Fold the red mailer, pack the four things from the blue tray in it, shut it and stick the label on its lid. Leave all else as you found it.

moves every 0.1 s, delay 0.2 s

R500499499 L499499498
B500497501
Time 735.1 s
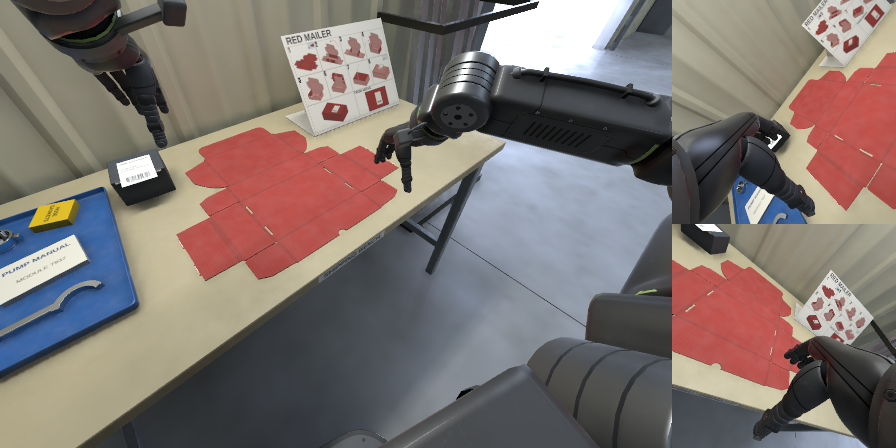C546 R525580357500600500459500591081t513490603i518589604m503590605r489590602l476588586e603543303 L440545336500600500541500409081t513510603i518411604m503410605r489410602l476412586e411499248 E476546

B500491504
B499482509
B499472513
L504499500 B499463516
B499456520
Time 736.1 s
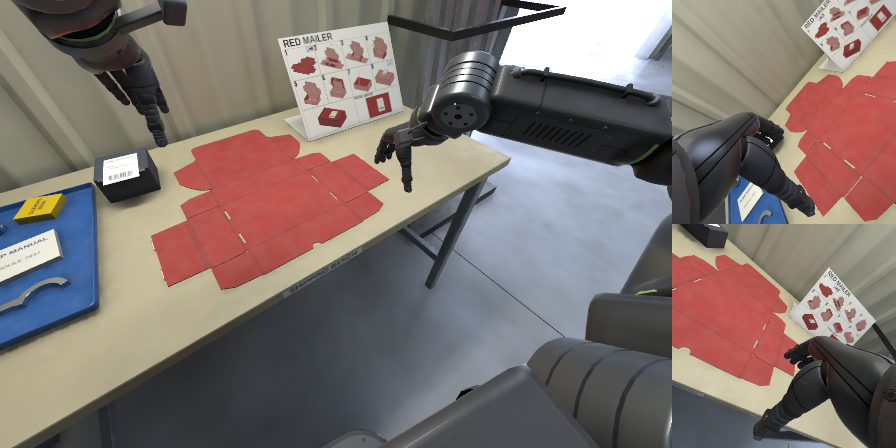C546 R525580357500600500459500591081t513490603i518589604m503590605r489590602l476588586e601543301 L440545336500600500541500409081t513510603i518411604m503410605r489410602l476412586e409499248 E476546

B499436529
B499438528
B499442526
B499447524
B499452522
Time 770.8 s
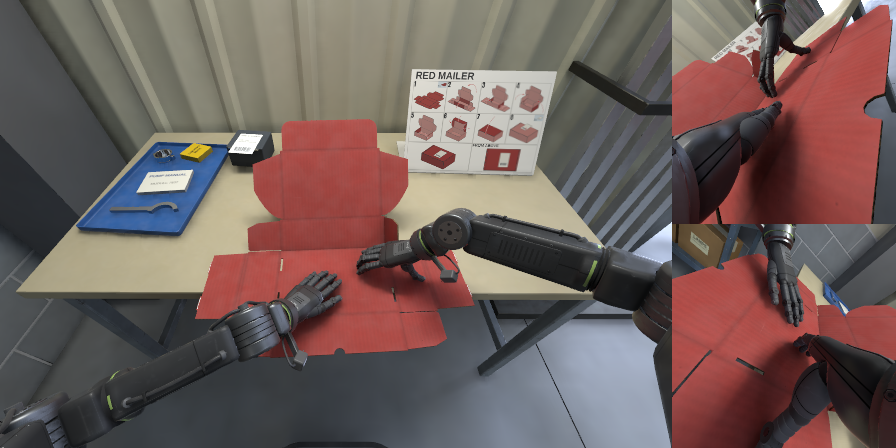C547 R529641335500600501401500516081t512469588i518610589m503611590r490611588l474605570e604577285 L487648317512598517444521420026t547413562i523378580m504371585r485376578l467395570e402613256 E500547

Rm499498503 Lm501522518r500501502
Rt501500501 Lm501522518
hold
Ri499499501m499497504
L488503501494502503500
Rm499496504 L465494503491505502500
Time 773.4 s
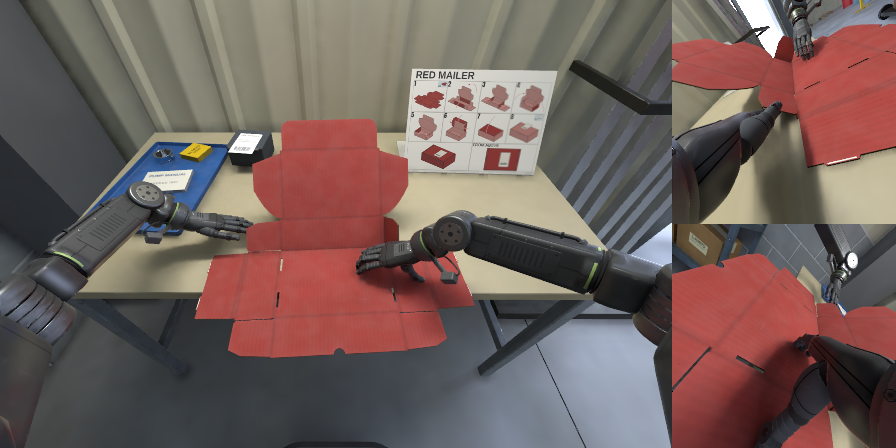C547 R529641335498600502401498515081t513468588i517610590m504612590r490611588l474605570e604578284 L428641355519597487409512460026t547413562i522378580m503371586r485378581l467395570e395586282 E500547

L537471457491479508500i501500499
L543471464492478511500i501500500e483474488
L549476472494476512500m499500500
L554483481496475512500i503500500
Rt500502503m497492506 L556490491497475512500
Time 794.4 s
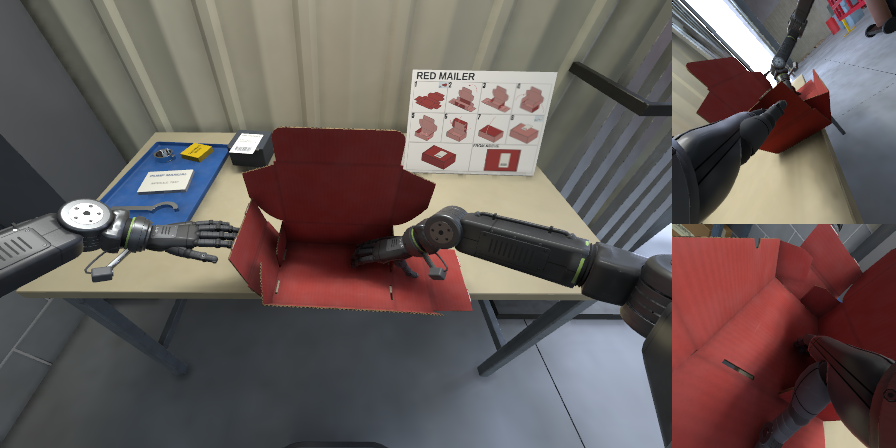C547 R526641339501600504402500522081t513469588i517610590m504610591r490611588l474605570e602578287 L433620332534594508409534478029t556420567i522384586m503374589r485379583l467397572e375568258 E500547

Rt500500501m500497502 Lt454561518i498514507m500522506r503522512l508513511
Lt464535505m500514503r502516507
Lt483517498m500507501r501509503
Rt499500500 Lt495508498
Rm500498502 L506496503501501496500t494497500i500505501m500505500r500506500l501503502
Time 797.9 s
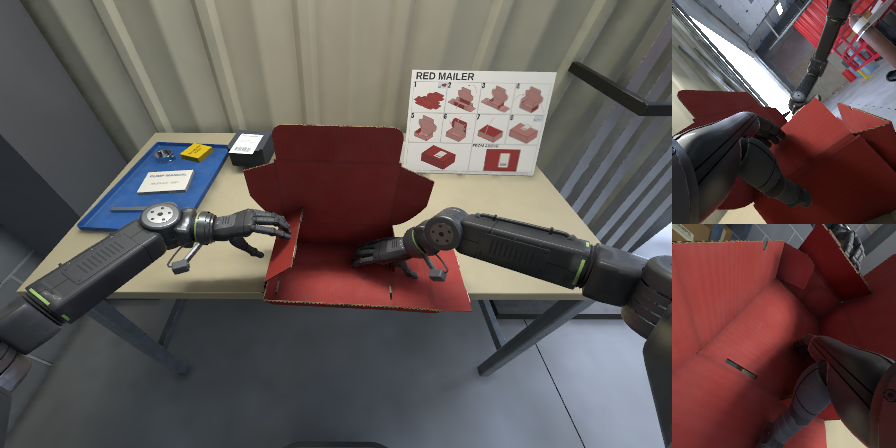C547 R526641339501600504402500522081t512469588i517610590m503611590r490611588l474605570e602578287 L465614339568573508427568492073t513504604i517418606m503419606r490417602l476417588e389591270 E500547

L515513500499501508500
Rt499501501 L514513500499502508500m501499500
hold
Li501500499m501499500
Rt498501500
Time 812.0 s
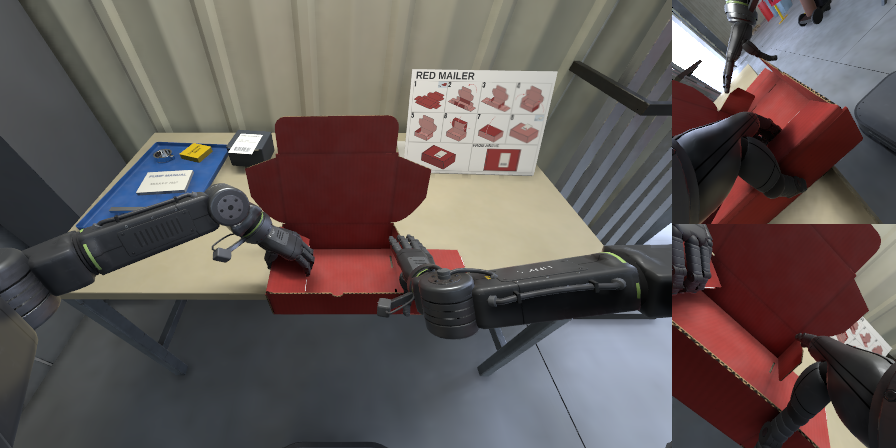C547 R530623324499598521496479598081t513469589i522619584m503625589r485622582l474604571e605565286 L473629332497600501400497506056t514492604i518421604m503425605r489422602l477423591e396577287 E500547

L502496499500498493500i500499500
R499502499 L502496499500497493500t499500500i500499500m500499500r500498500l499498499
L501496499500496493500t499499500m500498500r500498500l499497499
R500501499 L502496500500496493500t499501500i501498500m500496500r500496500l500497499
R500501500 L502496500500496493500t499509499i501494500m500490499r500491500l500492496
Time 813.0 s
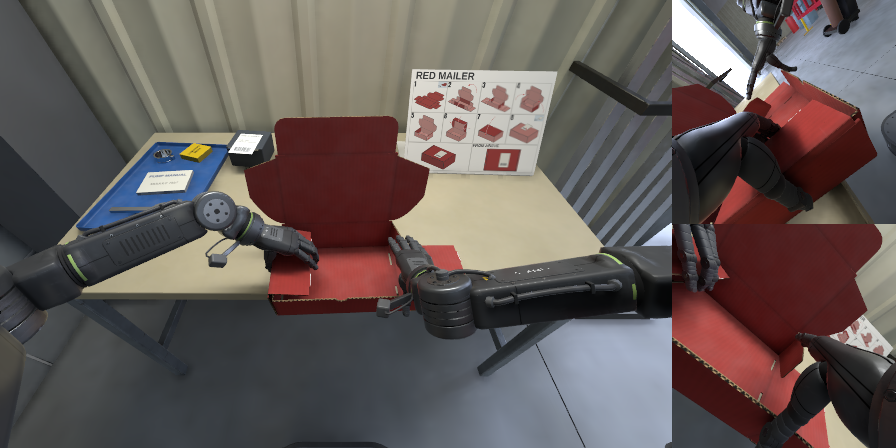C547 R530624324499598521496479598081t512469589i522619584m503626589r485622582l474604571e605566287 L475627333514599501401514496081t512508604i518410604m503413605r489411602l477415587e393579283 E500547

Lt501480502i499514504m500504501
Lt501474500i499517503m500504500
Lt501476500r500504501
L500499499t501479500m500503500r501505501l500500501
R500499499 L499499498t500485500i500510502m500501500r501503500
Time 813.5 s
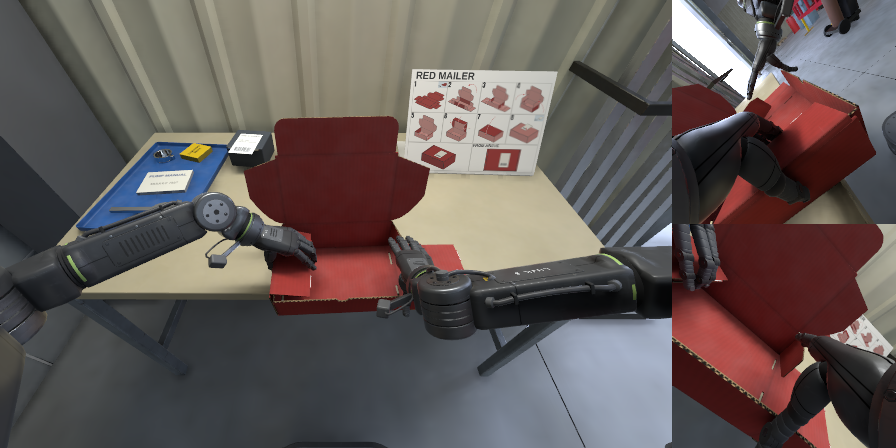C547 R530625324499598521496479598081t512469589i522619584m503626589r485622582l474604571e605566287 L475627333514599501401514496070t513499605i518415606m503419606r489418602l477420589e393579282 E500547

Lt500490500i500507501m500499500r501501500
Lt499494500i500505501m500498500r500501500
Lt499496501i500504501m500497500
Lt499497501i500503501
Lt499498501i501502501r500501500
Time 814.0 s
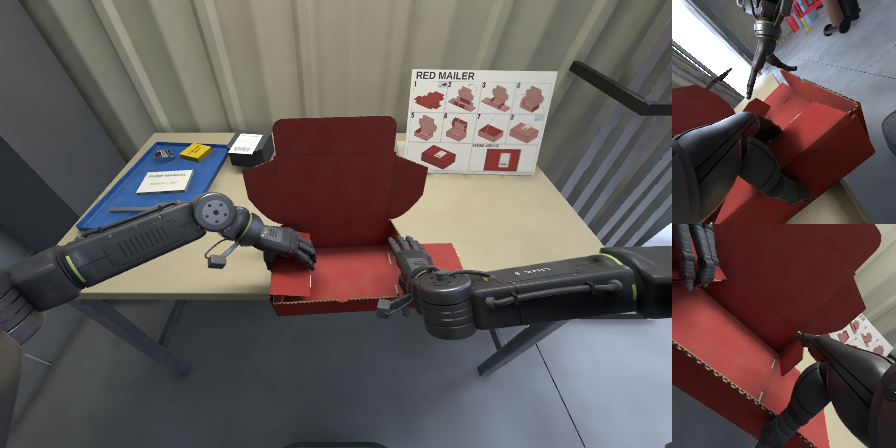C547 R530624324499598521496479598081t512469589i522619584m503626589r485622582l474604571e605566286 L474627332514599501401514496071t513500605i517415605m503418606r489418602l477420590e393579282 E500547

Lt499496500i501504501r500502500
R504499499498499500500 Lt499490501i500507502m500501500
R508499499496498500500 Lt499482500i500512502m500504500r500504501
R511499500494497500500 Lt499480500i500512502
R510500500494497500500 Lt499483500
R507501500494498500500 Lt500488500i500507501m500501500r501501500
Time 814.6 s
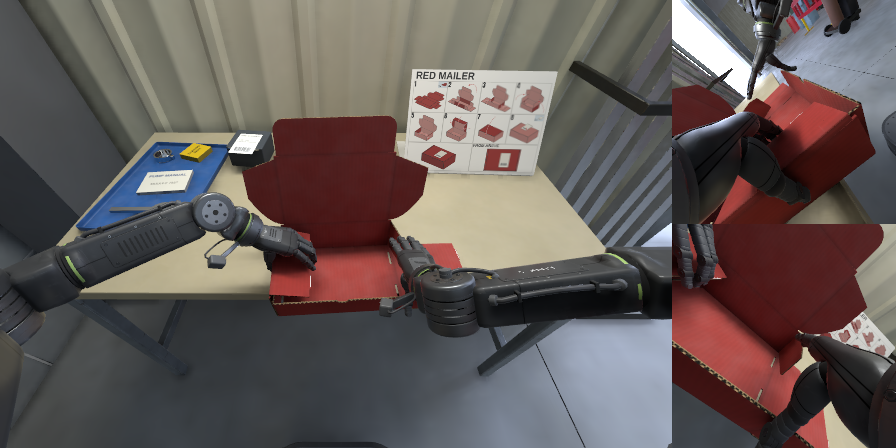C547 R532624324499598519495481598081t512469589i522619584m503626589r485622582l474604571e606565285 L474627332515599501401515496071t513500605i518415605m503418606r489418602l477420590e393579282 E500547

R504503500495499500500 Lt499493501i500505501m500499500
R501504498 Lt499495501i500503501m500498500
R500505496498500499500 Lt499497501i500503501m500497500r500501500
R500506494m501499501 Lt500497500i500503501m500498500
R500507494m502496504 Lt500493500i500505501m501500500r500502500
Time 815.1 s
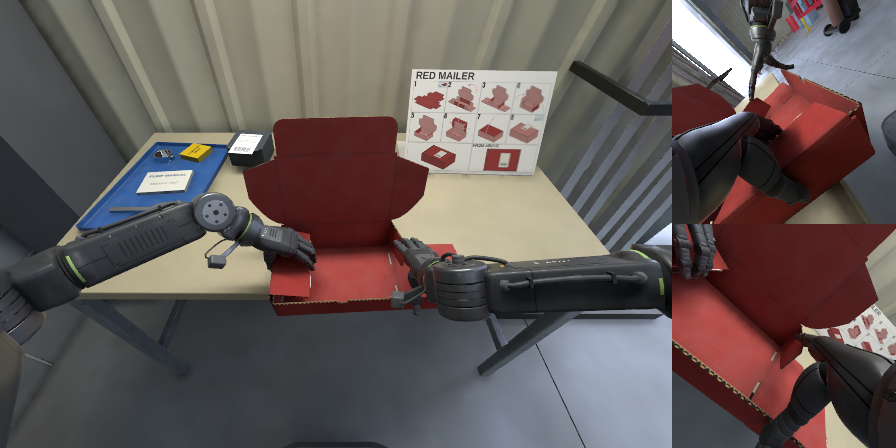C547 R534625324498599511492489599081t512469589i522619584m503626588r485622582l474604571e609563283 L474627332514599501401514496071t512500605i518415605m503418606r490418602l477420590e393579282 E500547

R500507494499500500500m502494506 Lt500488500i500508501m500503500r500503501
R500507493m503492508 Lt500486501i500510502r500504501
R500507493m502491508 Lt500490501i500506501m500501500r500502500
R501507493m501493506 Lt500493501i500504501m500499500r501500500
R501506494m499493505e500499501 Lt499496501i500503501m500498500
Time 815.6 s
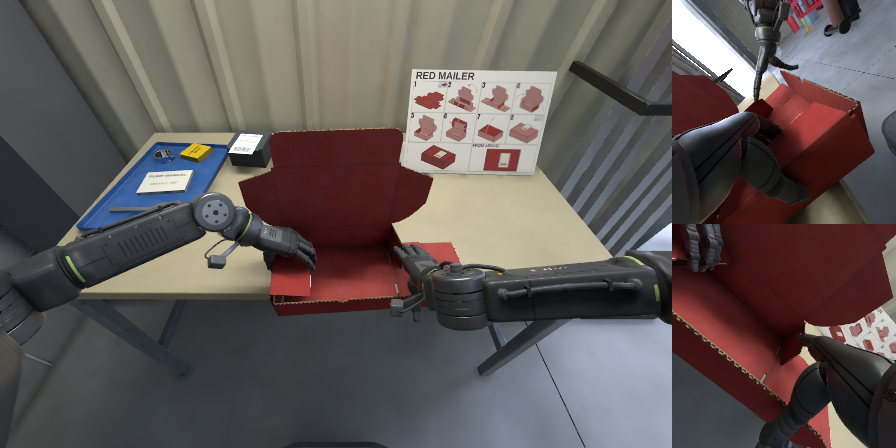C547 R534628322499599510492490599081t512469589i522619584m504625590r485622582l474604571e609565283 L474627333514599501401514496070t512500605i518416605m503419606r489418603l477420590e393579282 E500547

Rm497494505 Lt499497501i500502501
Rm495494506 Lt500498500m500498500
Rm495494506 Lt500494500i500505501m500500499r499501500
Lt500488500i500509501m500502500r499502500
Rm501493507 Lt500484500i500511501m500504500r500503500
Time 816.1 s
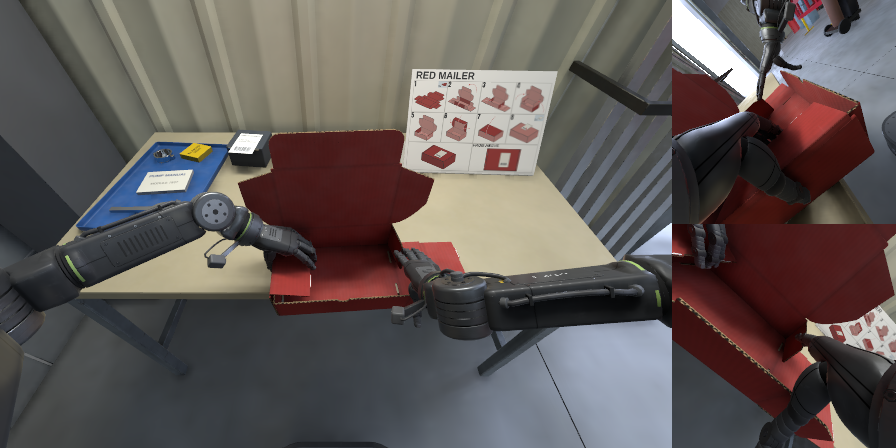C547 R535629320499599511492489599081t512469589i522619584m503626588r485622582l474604571e609565283 L474627333515599501401515496073t512501605i518414605m503417606r490417603l477420590e393579282 E500547

Rm506492508 Lt500489501i500507502m500502501r500501500
Rm509492508 Lt500492501i500504501m500499500
R499501499497500500500m511492507 L501496499500498496500t500497501i500502501m500499500
R499501499496501500500m509495504 L502493499500495490500t500500499i500501500r499500500
R498501499494502500500m503498501 L501490499501493486500t500501500i500499500m500499500r500499500l500499500e491504487
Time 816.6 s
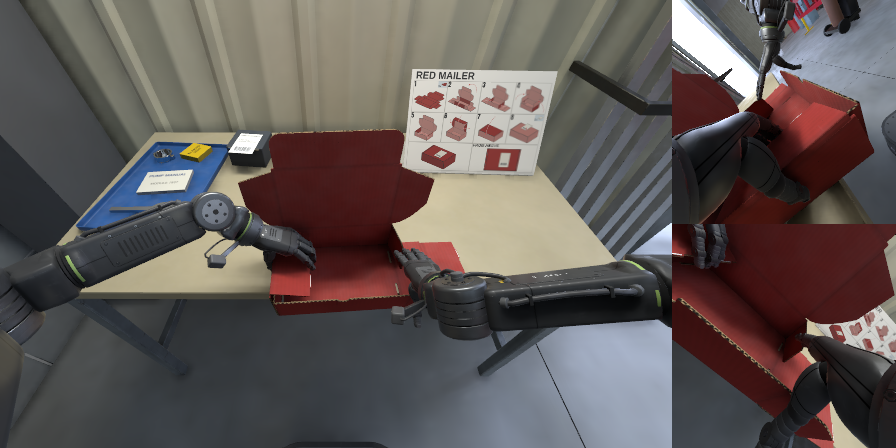C547 R535629320499599511492489599081t512469589i522619584m504626589r485622582l474604571e609565283 L474627333514599501401514496070t512500605i518415605m503419606r489418602l477420590e393579282 E500547

R498500500494502500500m494501499 L501489499501493485500i500499500m500498500r500498500l500498499e490504485
R499499500494502500500m487501499 L499489499502494484500t501499501i500498500m500497500r500498500l500498499e491507484
R499499500494501500500m487498501 L497491499502495484500t501500501i500498500m500496500r500497500l500497498e492510483
R499498499495502500500m487496503 L496492499503496483500t501505499i500497499m500494500r500496500l499495498e493512482
R499498499495502500500m492493506 L495492499503496483500t501505499r501496500l499495497
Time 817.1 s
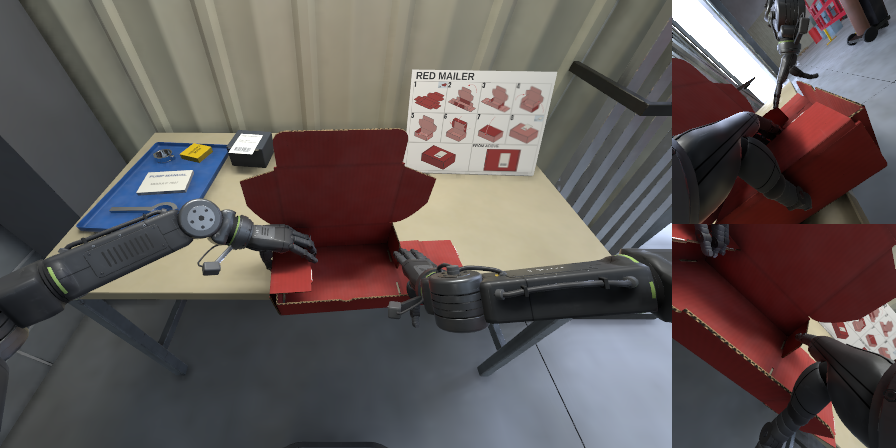C547 R534629320499600506495494600081t512469589i522619584m505629586r485622582l474604571e608564284 L475623332533594504406533488079t512506604i518413605m503416606r489415602l477419589e389581277 E500547

R499498499495502499500m500491509 L494493499503497483500t501504499r501497500l499495497
R499498500495502499500m509489510 L494493498502497483500t501502499i499500500l499496498
R498499500495502500500m513487512 L494494498502497483500l499496498
R498500500495501500500m513486512e497494505 L494494498503496484500t501499500i500501500
Rm513488510 L495496499502497488500t500498501
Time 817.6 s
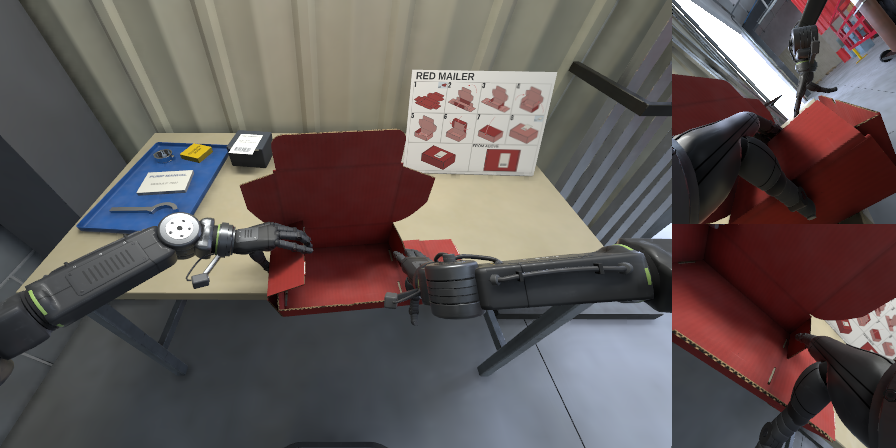C547 R534628320500600499498501600081t512469589i522619584m496626587r485622582l474604571e607562286 L474619332556582510419557485081t513513602i518410604m503410606r490410602l477415588e386588268 E500547

R499503499496500500500m511488509 Lt500497501
Rm507490509 Lt500497501
R500502500m498499502
Rm493508494 Lt500498501
Rm492509493
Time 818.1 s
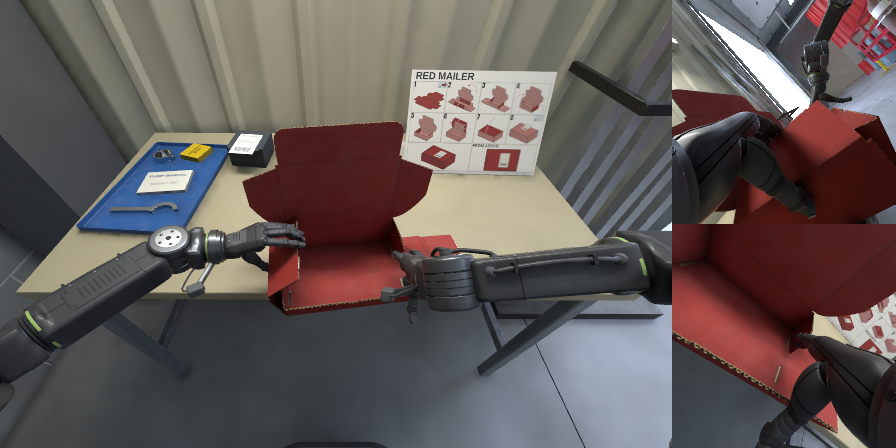C547 R533628320500600496499504600081t512469589i523619584m513615597r485622582l474604571e606561287 L472617332568572514430570484081t513511603i518411604m503410606r490409602l476412586e386593263 E500547

Rm494507494
Rm497503497
Rm499502497
Rm499504496 Lt499499500
R500499499m500506494
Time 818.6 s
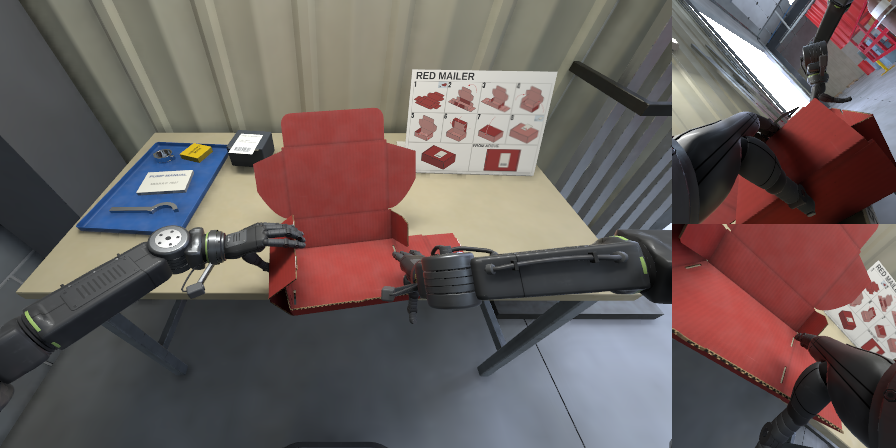C547 R533628320500600495499505600081t512469589i522619584m504625590r485622582l474604571e606561287 L472617332568572514430570484081t513510603i518411604m503410606r490409602l476412586e386592263 E500547

Lt500501500i500499500
Rm500501498 Lt500506498i500493497m500496498r500499499l500499500
Rm500498502 Lt499512494i500486492m500489493r500493496l500496497
Rm500497503 Lt501517489i500484489m500483489r500486491l499492494
Lt498515489i500486489m500484488r500484489l498485488
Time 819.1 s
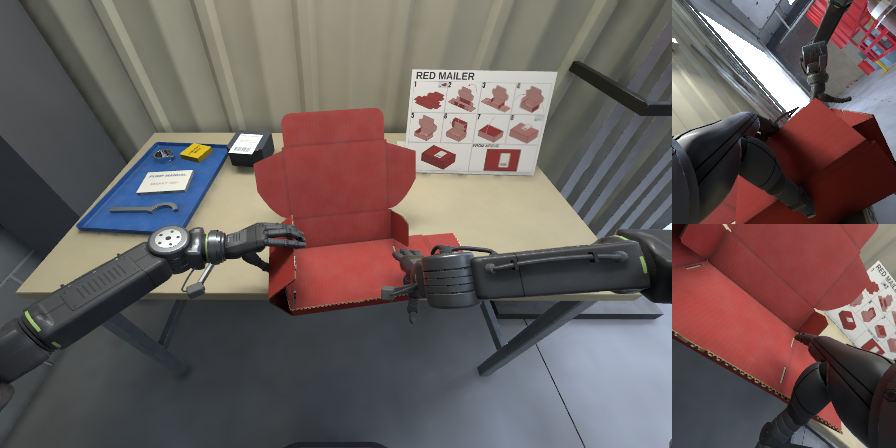C547 R533628320500600495499505600081t512469589i522619584m504629586r485622582l474604571e606561287 L472617332568572514430570484081t513512603i518408603m503410605r490409602l476412586e386592263 E500547

Lt498509491m500489491l498484485
Lr500492493l498489489
hold
Lt502501499l499498497
hold
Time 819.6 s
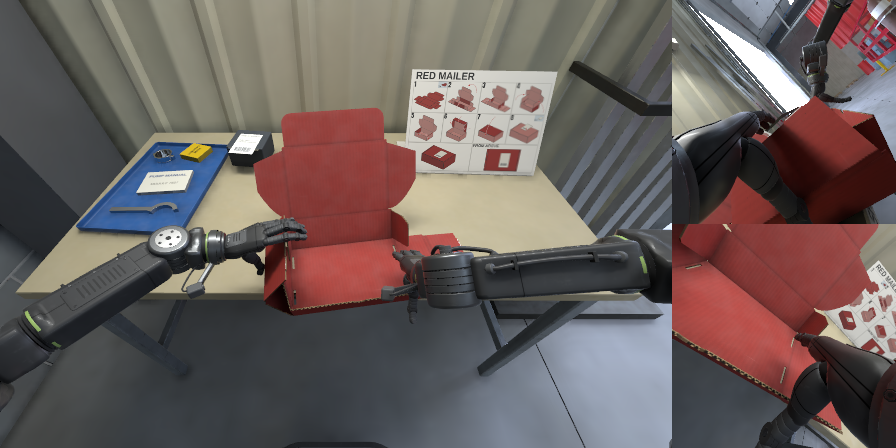C547 R533628320500600495499505600081t512469589i522619584m504626589r485622582l474604571e606561287 L472617332568572514430570484081t511531590i518390590m503390591r490392590l475397572e386592263 E500547

R501493499e501494500 L500496496t502500500
R504478498e505482497 L498487488
R508465496500499500500e510476491 L498480480500499502500
R511461493500497500500e515476484 L503480475498496506500e490485492
R516468490500492500500 L509485474496493512500e482466496
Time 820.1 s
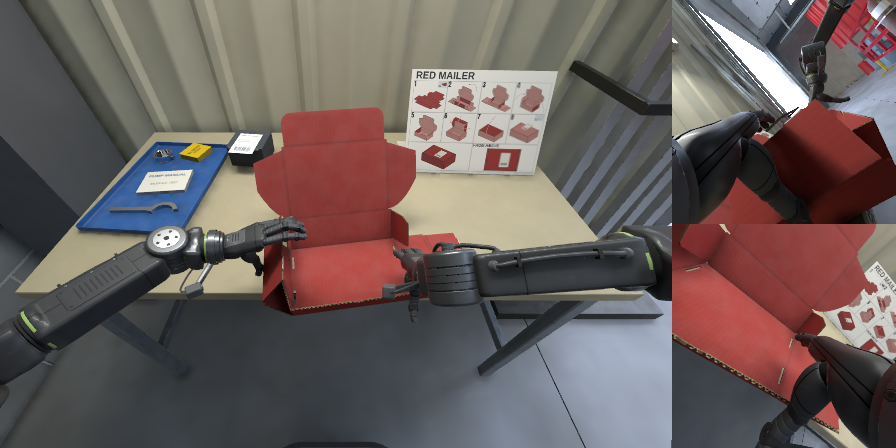C547 R533624319500600495499505600081t512469589i522619584m504626589r485622582l474604571e606558286 L472615331568572514430570484081t513531589i518390590m503389591r490389587l474396572e385591262 E500547

R524482486499483499500 L513489475495490516500e483456505
R531493484499476499500 L513491477494489517500e486449511
R533499483499472499500 L514491476494489517500e493459513
R533501483499472500500 L515493477494489517500e500475515
R532501485499472499500 L518497482493488517500
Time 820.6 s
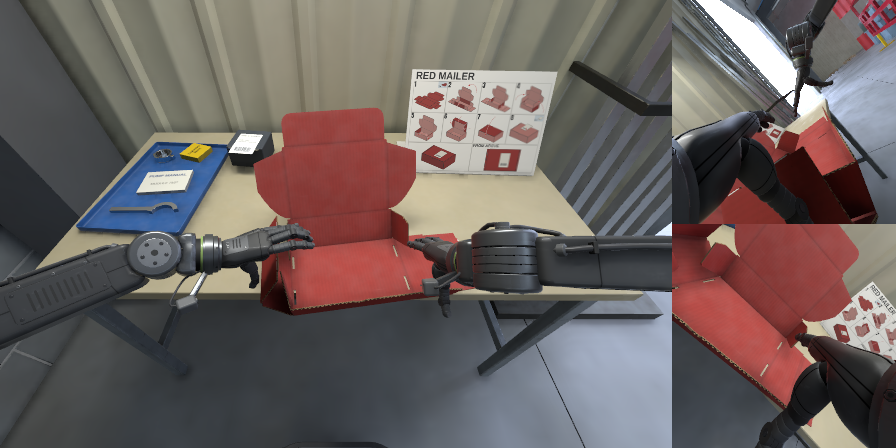C547 R542613315502600494480506598081t512469589i522619584m504626589r485622582l474604571e617551272 L475610320551584516421554472081t513531589i518390590m503389591r490389587l474396572e378575261 E500547

R531500487499471499500 L521501489492487518500
R531501490499471499500 L526506496491487518500
R530501492499471499500 L529508499491488517500
R529501493500471499500 L529510499490488516500
R527500494500471499500 L526511497490487515500
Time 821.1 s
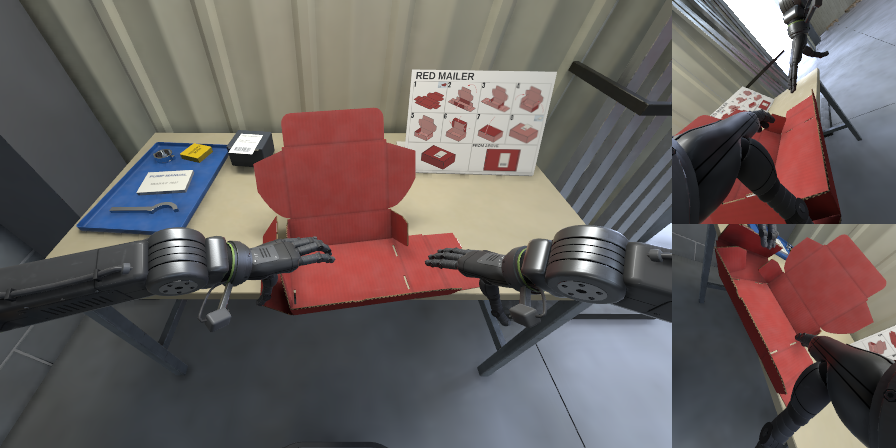C547 R557613309506600494439508579081t512469589i522619584m504626589r485622582l474604571e627554248 L483610313523597512416526452081t513531589i518390590m503389590r490389587l475396572e382572273 E500547

R525500495500471499500 L521513496491484513500
R524500497499470499500 L516514496491482511500e537502530
R522500498499470499500 L514515497491481509500e534492528
R520501499499470499500 L513515498491481509500e533484528
R518501500499471499500 L513516499491481509500e534483526
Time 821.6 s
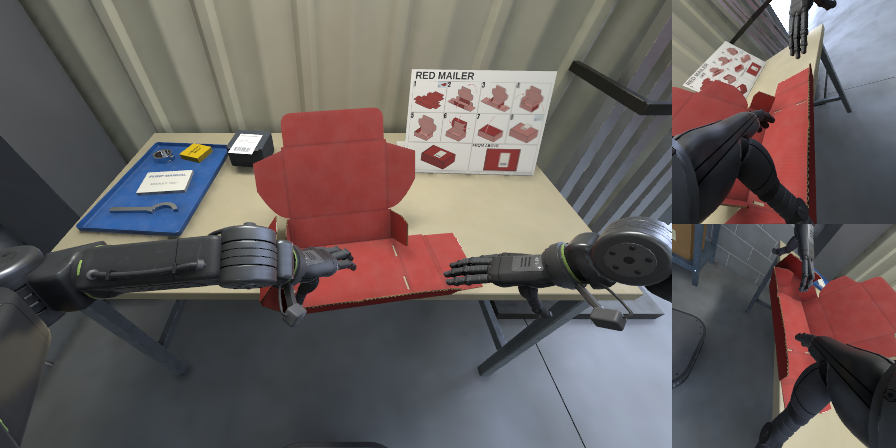C547 R569614307509600497411509544081t512469589i522619584m504626589r485622582l474604571e628556239 L493616312500600498427499431081t513531589i518390590m503389591r490389587l475396572e400578290 E500547

R515503500499472499500 L513517500492482508500e534483523
R513508499499475499500 L512521501493483506500e532487518
R510519497500479498500 L512525501493484504500e529492514
R507536494 L511527501493484504500e528498511
R504544492500495499500 L510526501494486503500e525498509
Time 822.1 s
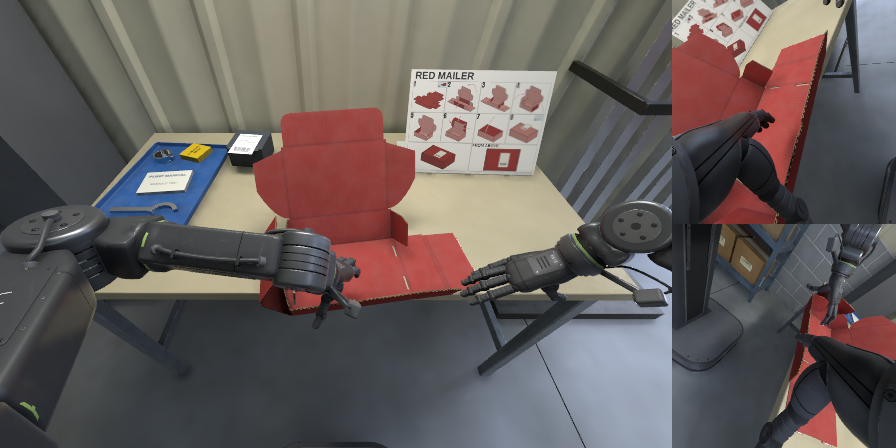C547 R578616307510599500401510500081t512469589i522619584m504626589r485622582l474604571e627555244 L499624311490598482452480415081t513531589i518390590m503389591r490389587l475396572e415571301 E500547

R502532493 L506520501e517497506
R500514496 L502514501e508497503
L499511500500499500500e504497502
L497510500500503500500e502493502
L491507503500513500500e495486501
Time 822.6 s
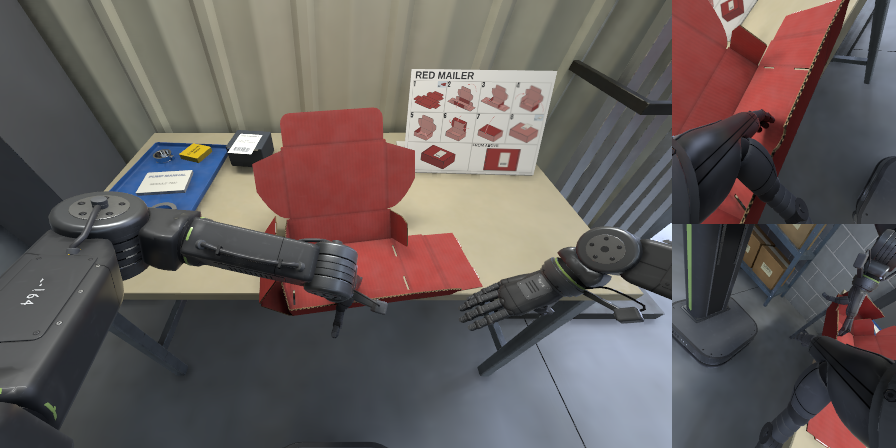C547 R580630305511599501401511489081t512469589i522619584m504626589r485622582l474604571e626556247 L503635312490596473468471410081t513531589i518390590m503389591r490389587l475396572e425570305 E500547

L486506505499522500500
L483505508499528500500m501500502
L484505507498527500500m501499502e481497494
L488504505498518501500e487502495
L494504502497508501500t499500500m500498502e495502498
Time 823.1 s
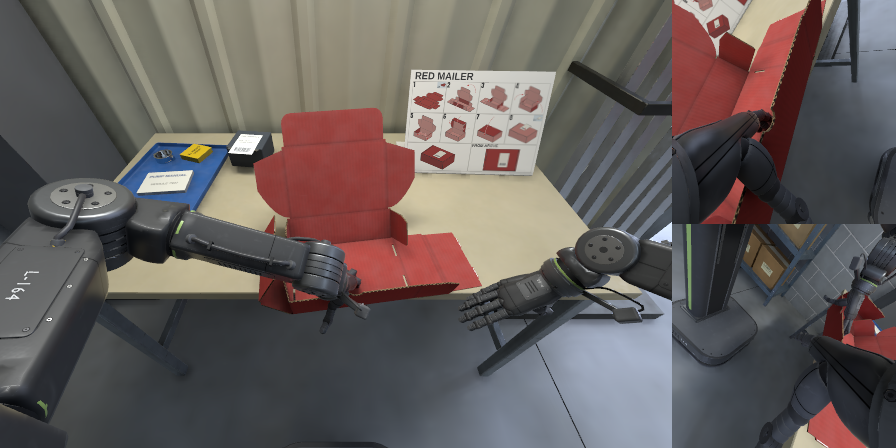C547 R580630305511599501401511489081t512469589i522619584m504626589r485622582l474604571e626556248 L499637314485596478449473418081t513531589i518390590m503390589r490389587l474396572e421564306 E500547

hold
Lm500499503
Lm500498502
Lm500498502
L498505499
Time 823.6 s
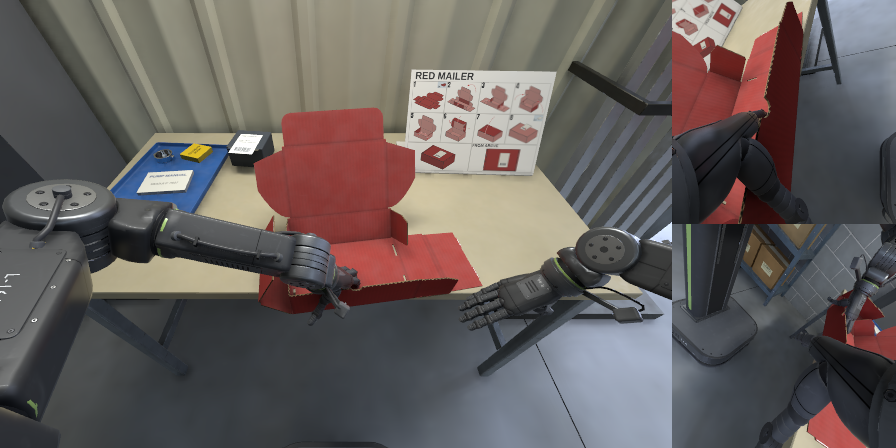C547 R580629305511599501401511489081t512469589i522619584m504626589r485622582l474604571e626556248 L497636316483597481437474427081t512531589i518390590m504390591r490389587l474396572e418564304 E500547

R499500501
Lm499497501
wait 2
Rt501501500i500500499
Rt518513508i500501499 Lm499497500
Rt544538508m500501499l499501499
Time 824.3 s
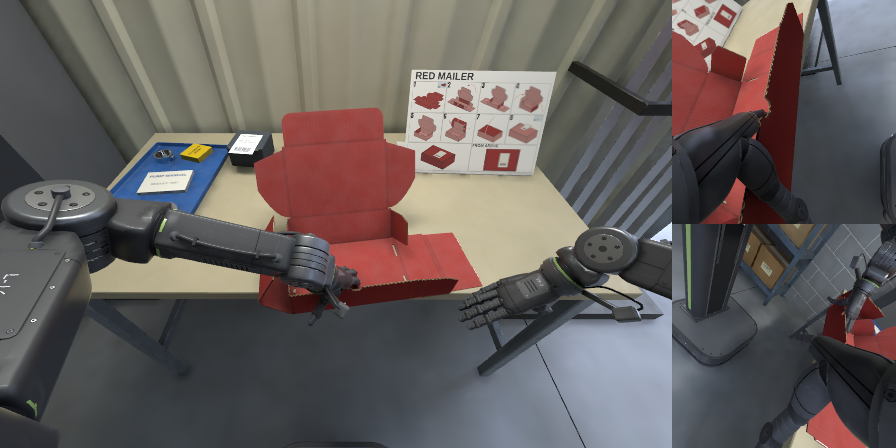C547 R580630306511599501401511489081t512469589i522619584m504626589r485622582l474604571e626556249 L497636316483597481437475427081t512531589i518390590m504390591r490389587l474396571e417564304 E500547

Rt555567495i500501498m500502498l496500499 Lt500501500
Rt536585475m500503497l494499501
Rt497584465l494499500
Rt478557474i500499500l496499500 Lm499497500
Rt479526489i500502497 Lt499500500
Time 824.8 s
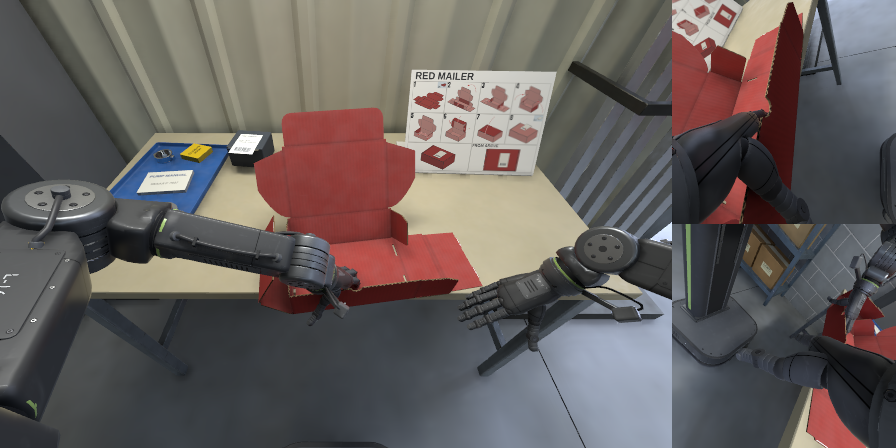C547 R580630305511599501401511489066t573545581i522618584m504628586r485622582l470603572e626556249 L497636316483597481437475427081t512531589i518390590m504390591r490389587l474396571e417564304 E500547

Rt490506500l498500500
R498500505t493503500l499500499
R495503518500500499500t495502500 Lt499500499m499496500
R491506531500500497500l500501498
R488507538500500496500l499502498e487496544
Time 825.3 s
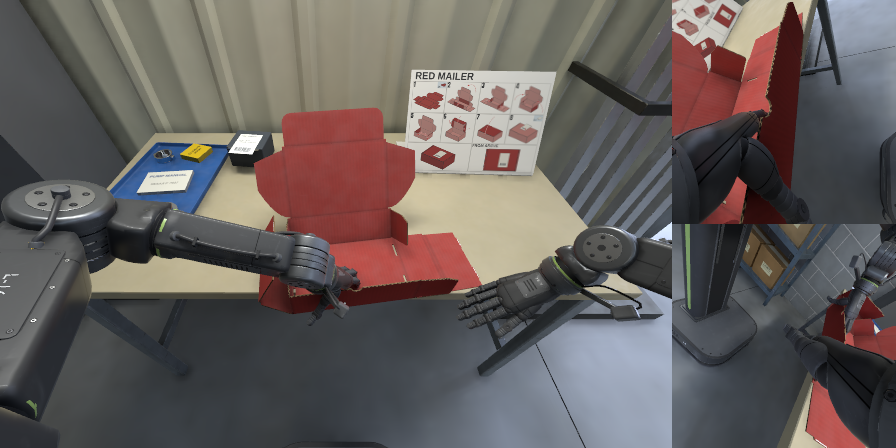C547 R580630307511599501401511489025t549586562i522618585m504629586r485622582l467601574e626556249 L497636316483597481437475427081t512531589i518390590m503389591r490389587l474396571e417564304 E500547

R487504540e485494544 Lt501500499m499497499
R487499541501499497500
R484495539501499496500l500501499
R477492535502498496500 Lt501500501
R470491529502498496500 Lt500500501m501503504
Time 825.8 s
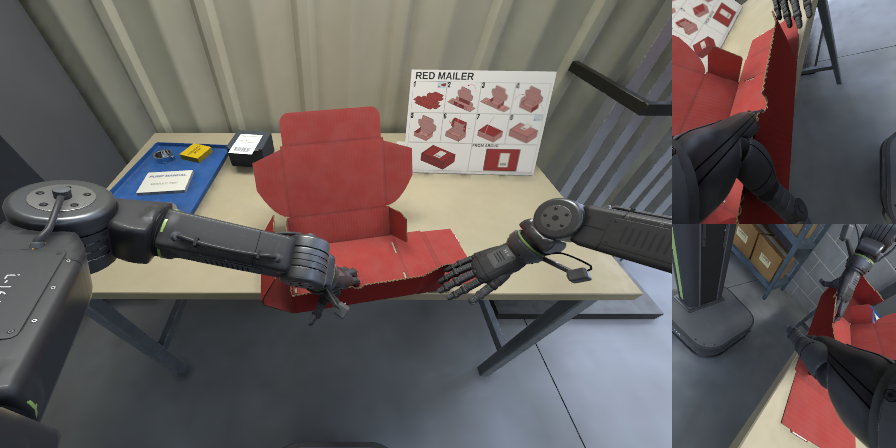C547 R575632324516599501402516489024t547587562i522618585m504629586r485622582l467603572e620555267 L497637316483597481437474427081t512531588i518390590m502385588r490389587l474395570e417564304 E500547

R464491520501497495500i500499500l499500499 Lm501504504
R460492511501497495500i500502497r499500500l499501499e478492529 Lm502505505
R460493501500497496500r499500500l499500500e481491523 Lm502506505
R464494492498499496500i501504495m498501498l500499501e484492518 Lm502507505
R470497483495502496500m499501498e488492512 L498504498m502508506
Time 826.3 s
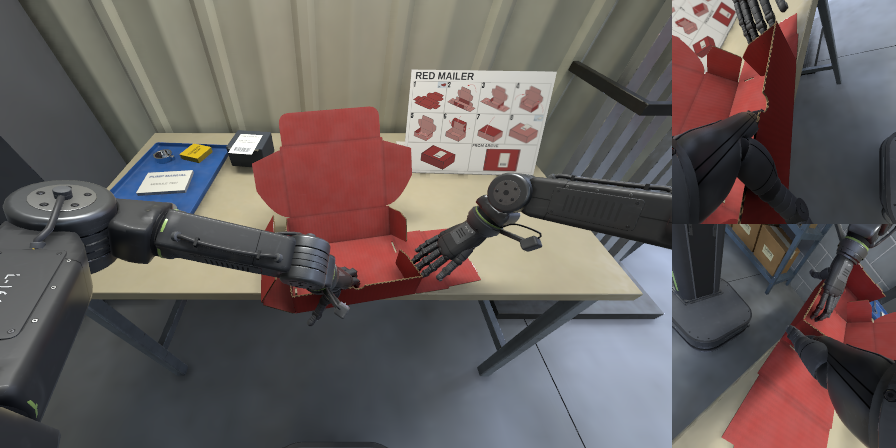C547 R560628334523597503404523485022t547587562i522617586m504627588r485621582l466604570e611553281 L497637316483597481437474427081t512531589i518390590m502385588r490389587l474395570e418564304 E500547

R478499480494505497500i502505494e492495508 Lm502509506
R487499486495504498500i502505494m500501499
Ri503504494 Lm502510506
R498500497i504504494 Lm502510506
Ri505504494 Lm501511507
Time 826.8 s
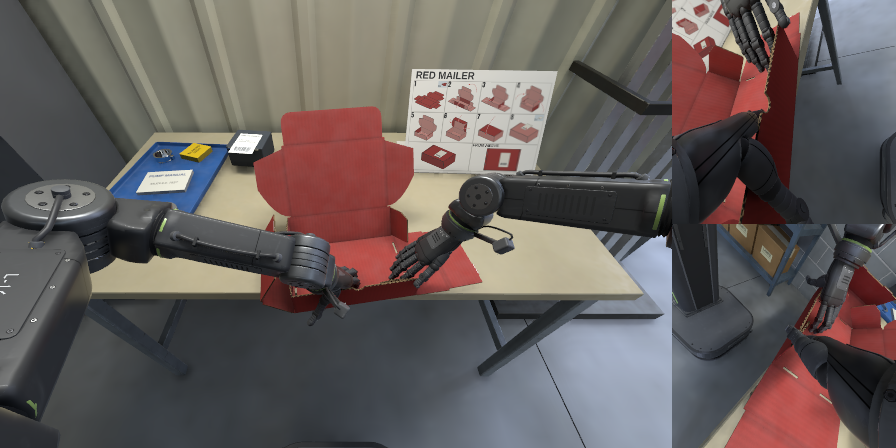C547 R550627328528596495405527487024t547587563i519618584m503629585r485621582l467603572e606549286 L497636316483597481437474427081t513531589i518390590m503386589r490389587l474395570e418564304 E500547

Ri505504493
R502498503502498501500i506504493 Lm501511507
R511491515505494505500i506503493 Lm501512507
R518485523506493509500i506503494
R517482516500502512500
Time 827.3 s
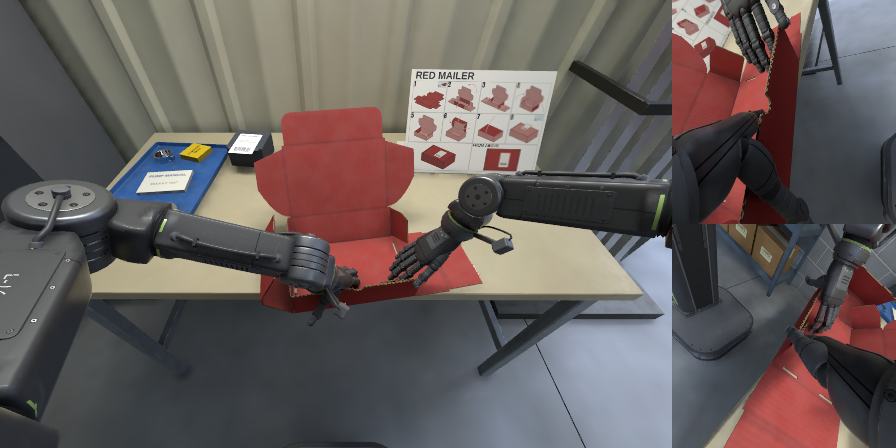C547 R550626329527596496405527487025t547587563i522621582m503629585r485621582l467603572e606549286 L497636316483597481437475427081t513531589i518390590m504387590r490389587l474395570e417564304 E500547

R511483504493513513500i502501497 Lm501513507
R506483496488519514500i500500501
R502484496486520514500i497498504 Lm501513507
R496488505484518514500
R489493517482516513500e485509517 Lt499500499m501514507
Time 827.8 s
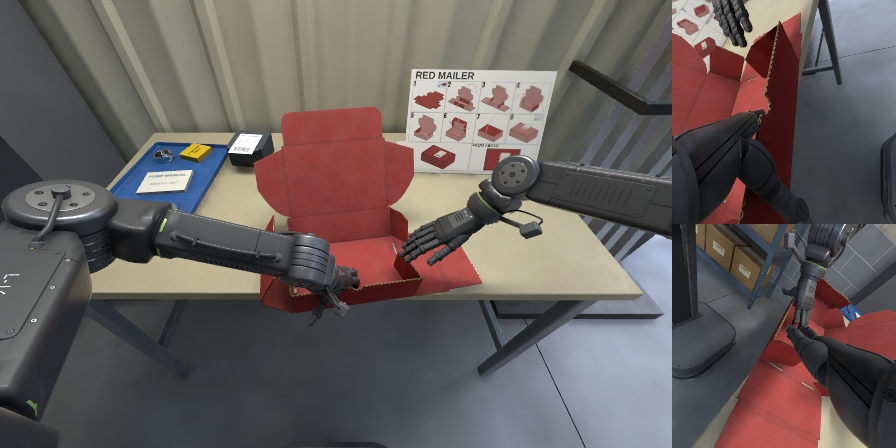C547 R555619333507599488400507498026t547587562i526623577m503629585r485621582l467603572e611551281 L497636316483597481437475427081t513531589i518390590m504388590r490389587l474395570e417564304 E500547

R482498528480513513500e472513532
R478500536480511513500i499500501e463517536
R476501539481510514500e456528538 Lm501515507
R476502535482510513500e455532532
R482508522486508510500e464531523 Lt501500500
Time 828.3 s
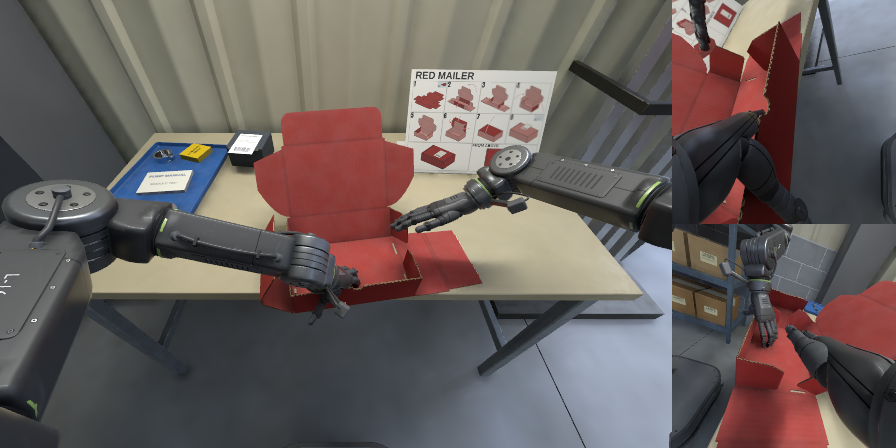C547 R548616342481590460403489522025t547587562i523621581m503629585r485621582l467603572e604556289 L497636316483597481437475427081t512531588i518390590m504388590r490389587l474395570e417564304 E500547

R488512508491505506500e478524511
R494510500i500500499 Lt501500501
Lm500514508
R499501499i500500499
R499500499500500500500
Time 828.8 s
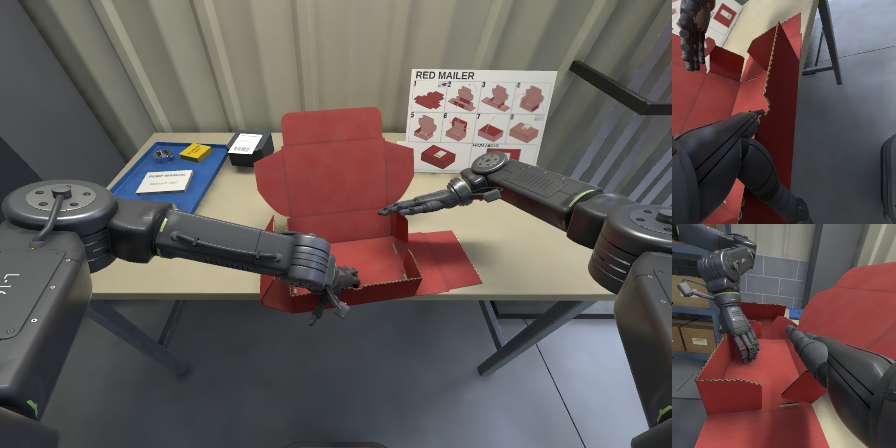C547 R542619349466579448407482533025t547587562i522620582m503629585r485621582l467603572e590568297 L497636316483597481437475427081t513531589i518390590m504389590r490389587l474395570e418564303 E500547

Lt499500500
Ri500500501
hold
hold
hold
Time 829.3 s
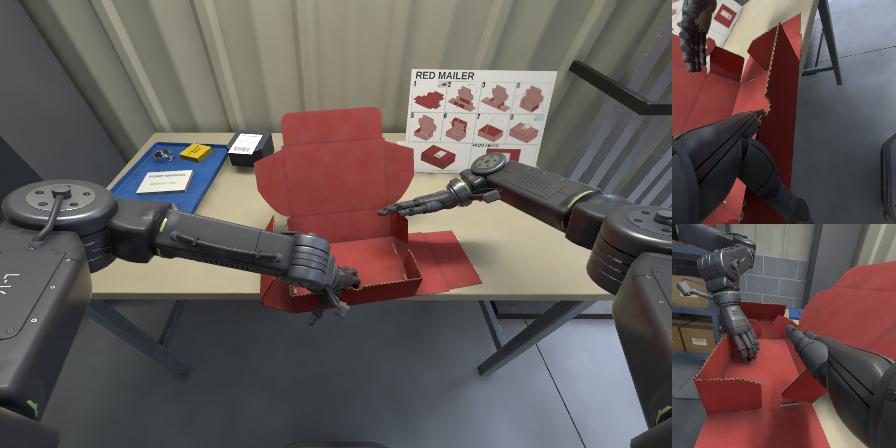C547 R542620349466579448407482533025t547587562i522621581m503629585r485621582l467603572e590568297 L497636316483597481437475427081t513531589i518390590m503389591r490389587l474395570e417564303 E500547

R499499498
hold
hold
hold
R499504494503500500500
R498510488507501501500
